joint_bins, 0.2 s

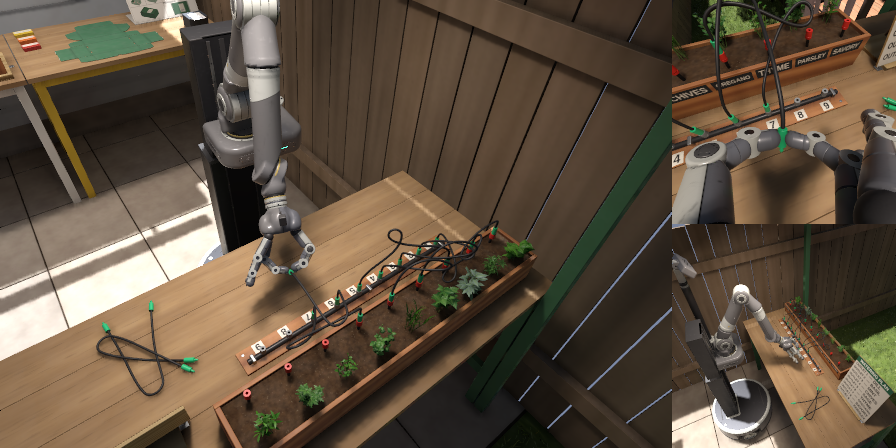R joints -2 25 -13 140 8 -35 112, 592 -103 966, 71 -17 -69, -29 -96 -7, 5, tips 0 -17 159, 30 106 171, 0 11 161, -30 111 169. Torso joints 799. Base. Camera 1258 -405 1873, -59 39 -70, 52 85 4

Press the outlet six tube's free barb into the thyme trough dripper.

125 138 126 129 153 71 133 0 128 129 127 128 127 128 128 127 126 128 127 129 128 128 128 128
